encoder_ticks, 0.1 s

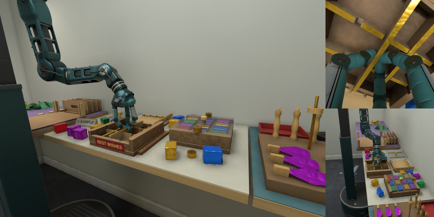R joints 74 -1 94 -16 -54 -156, 159 -362 55, 0 -4 -100, 4 100 -4, 2, tips 0 -15 153, 6 3 149, -6 3 151. Torso joints 811. Base. Camera -318 -777 261, 87 44 -21, 44 -90 -4
2885,2042,3114,1869,1437,269,2,0,-15,153,6,3,149,-6,3,151,811,0,0,2048

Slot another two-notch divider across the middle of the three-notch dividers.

2886,2042,3108,1868,1442,271,15,0,9,139,-15,-9,133,18,-11,131,811,0,0,2048
